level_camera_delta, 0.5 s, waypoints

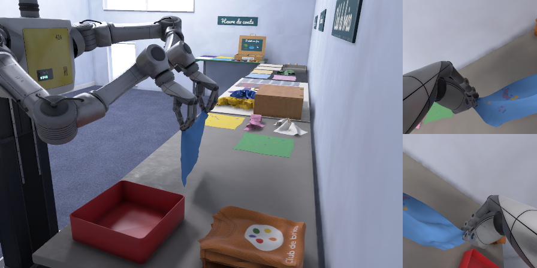R -44 320 1010, -1 100 0, 94 1 -34, 0, tips 17 42 134, 26 53 135, 4 53 136, -11 51 132. L 29 320 1222, -1 100 0, -100 0 9, 0, tips 17 -41 135, 26 -52 135, 9 -55 137, -11 -52 131. Base. Camera 586, 1 33 94, 100 -3 0

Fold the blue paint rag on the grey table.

R511493496499499499500t504532485i494482491m501490494r500500500 L510493498500500500500t504465483i493518491m497513493r500499500 B500500500
